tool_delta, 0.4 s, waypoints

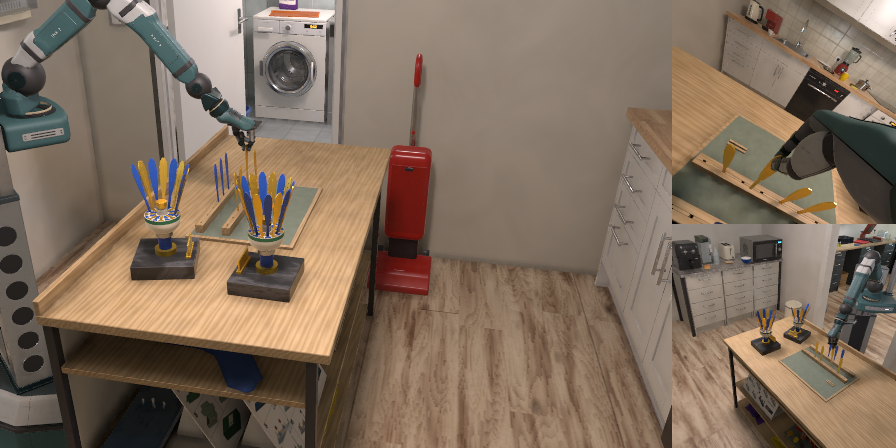R -258 687 1900, 7 97 22, 97 -2 -24, 0, tips 15 41 124, 16 54 126, 7 44 66. Base. Camera 882, 1 45 90, 100 -3 0

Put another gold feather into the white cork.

R437487479500514533500t501508497i501492497m500500497 B500500500
